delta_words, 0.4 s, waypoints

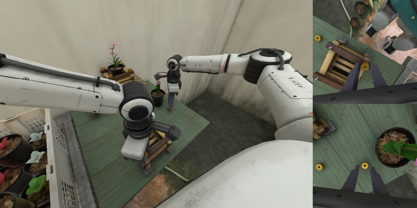R 87 447 480, 0 100 0, 1 0 100, 36. L -43 392 151, -1 100 0, -22 0 -98, 32. Base. Camera 1304, 0 68 73, 100 0 0

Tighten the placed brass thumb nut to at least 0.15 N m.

R right 0 L right 0 ccw 9 close 32 B500500500
